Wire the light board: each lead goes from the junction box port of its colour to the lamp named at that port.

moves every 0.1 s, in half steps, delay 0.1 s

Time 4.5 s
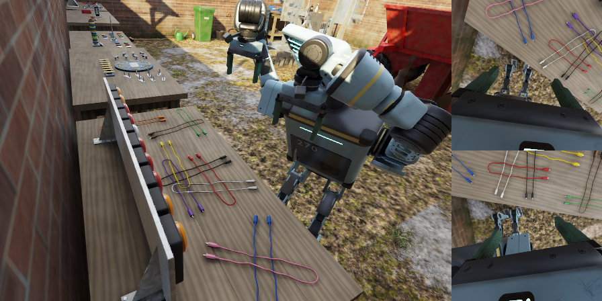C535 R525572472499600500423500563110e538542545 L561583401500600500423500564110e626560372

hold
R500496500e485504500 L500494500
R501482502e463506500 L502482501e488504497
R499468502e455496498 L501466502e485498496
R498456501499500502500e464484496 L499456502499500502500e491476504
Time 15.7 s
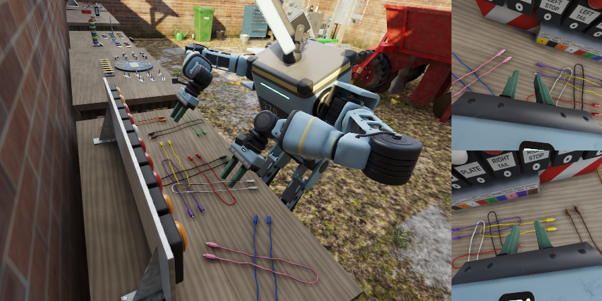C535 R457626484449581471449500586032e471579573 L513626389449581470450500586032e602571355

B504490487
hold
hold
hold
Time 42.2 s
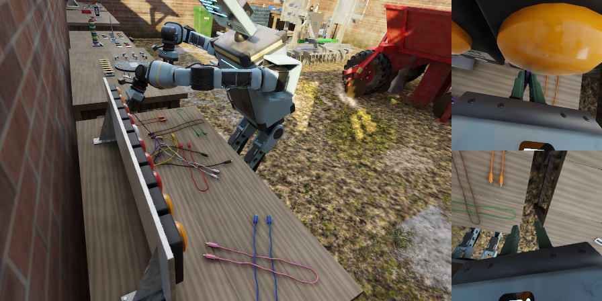C535 R429618603494600493420500560032e445576681 L393639512452584474453501588012e487582492

L489498494
L502498501
L504498502
hold
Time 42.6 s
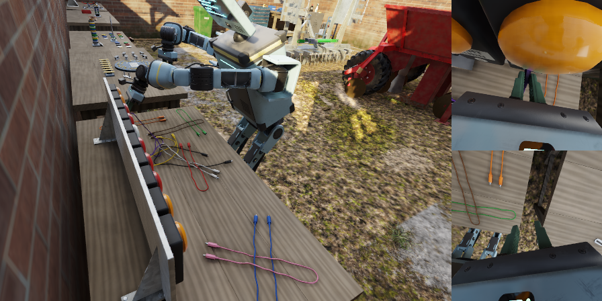C535 R428618603495600493420500560032e445576681 L393639512451583473453500588012e487581491

L503498504
hold
L503498504500500500520
hold
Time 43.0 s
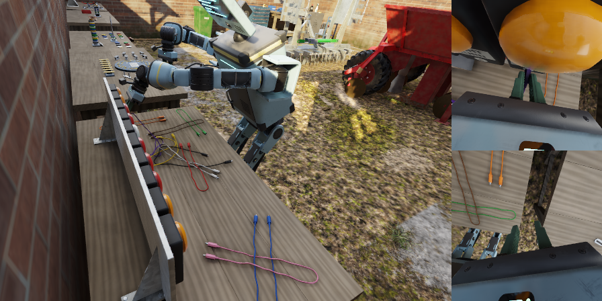C535 R428618603495600493420500560032e445576681 L393639512450582473453500588012e487581490

hold
hold
L503498499
L519476506
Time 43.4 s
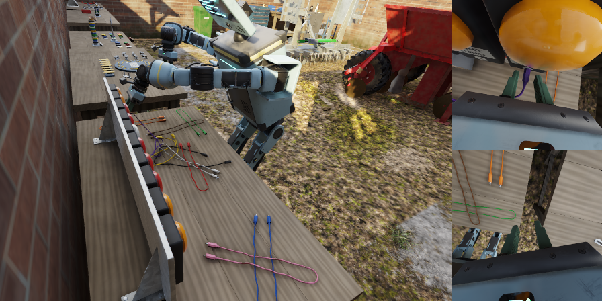C535 R428618603495600493420500560032e445576681 L393639513450582473453500588032e487581490

L542450511501502498500
L564434508501504494500
L583432502500506491500
L594438487502508488500
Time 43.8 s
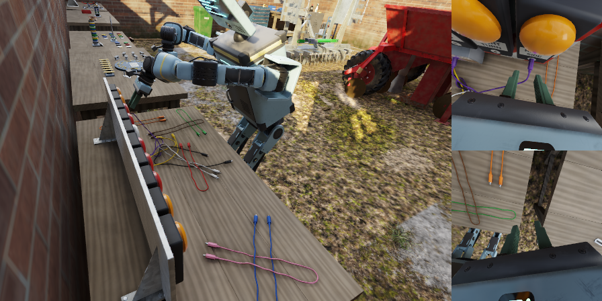C535 R428618603495600493420500560032e445576681 L404628514452584475455501589032e490574483

L600448475502510483500
L605460462503512481500
L604468454503514481500
L604478447504514480500
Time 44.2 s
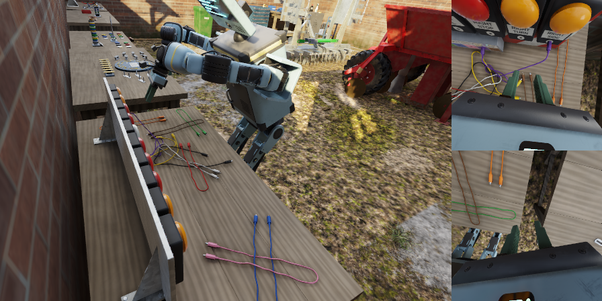C535 R428618603495600493420500560032e445576681 L426617508460589480463504593032e501564467

L604484443504514480500
L601492439504514480500
L601496436504514480500e585500437
L599500435505514482500e592502441
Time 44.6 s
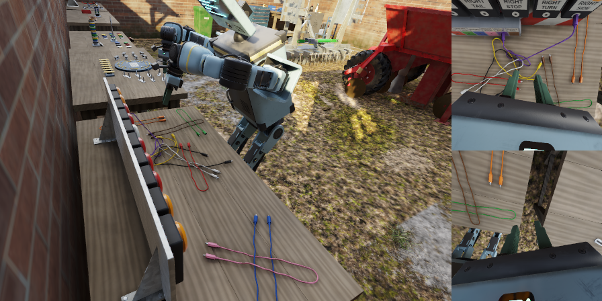C535 R428618603495600493420500560032e445576681 L449614496471595487474505596032e518562451

L600502434505514482500e597512443
L598504433505514482500e597516452
L598506433507514483500e602518460
L599508431506512485500e608522465
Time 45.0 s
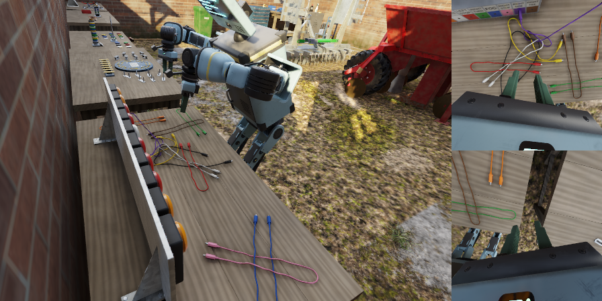C535 R428618603495600493420500560032e445576681 L470614481481598493485504599032e539564438

L598508433505510487500e610524473
L597506434504508489500e610524482
L592508441503508490500e605524491
L579504452e592526498
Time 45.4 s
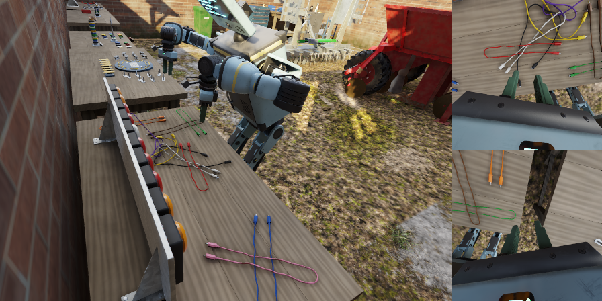C535 R428618603495600493420500560032e445576681 L492616467489599498493501600032e563569432

L560502464500502496500e570522502
L533502481e538510502
L508500493
hold
